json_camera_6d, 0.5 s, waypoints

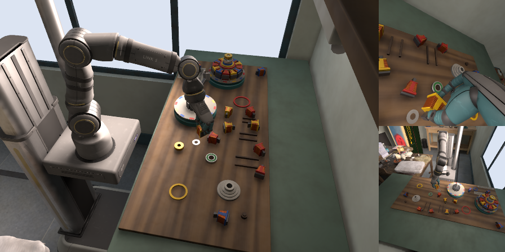R 42 6 943, -13 57 81, 56 72 -41, 16, tips 13 20 104, 13 60 105, 5 37 53. Base. Camera 765, 0 -72 -69
{"arm": {"position": [0.042, 0.006, 0.943], "rotation": [0.817, -0.401, 0.414, 0.561, 0.720, -0.408], "gripper": 0.016, "thumb": [0.013, 0.020, 0.104], "index": [0.013, 0.060, 0.105], "middle": [0.005, 0.037, 0.053]}, "base": [0.000, 0.000, 0.000]}

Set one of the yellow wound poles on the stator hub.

{"arm": {"position": [0.041, -0.087, 1.030], "rotation": [0.942, -0.229, 0.243, 0.322, 0.817, -0.478], "gripper": 0.001, "thumb": [0.014, 0.036, 0.100], "index": [0.015, 0.044, 0.101], "middle": [0.005, 0.037, 0.053]}, "base": [0.000, 0.000, 0.000]}
